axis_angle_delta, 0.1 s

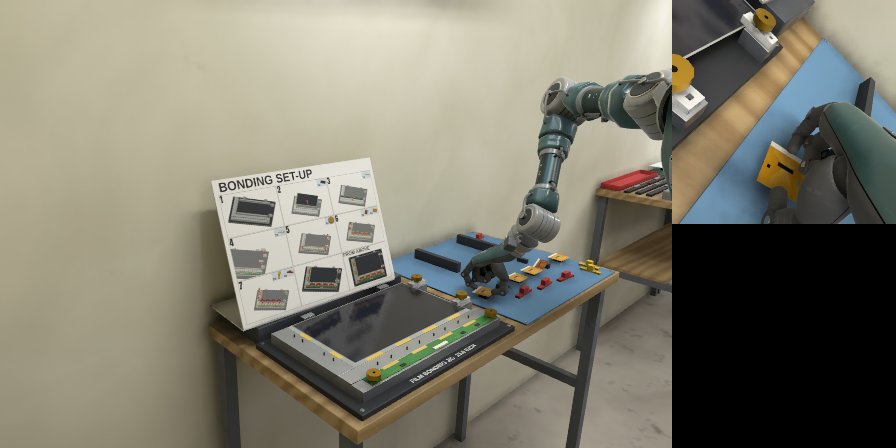R 272 -400 9, 0 1 -100, 73 -68 -1, 21, tips 16 21 107, 17 71 108, 6 44 69, -10 41 62, -21 39 56. Base. Camera 693 796 565, -5 -95 -30, -100 5 1

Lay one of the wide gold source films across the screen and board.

position: 0.3 0.4 3.5; rotation: -0.17 -0.98 -0.11 0.1; gripper: 2.0; thumb: 0.0 0.1 0.0; index: 0.0 -0.1 0.0; middle: 0.0 0.0 0.0; ring: 0.0 0.0 0.0; little: 0.1 0.0 0.1
base: 0.0 0.0 0.0
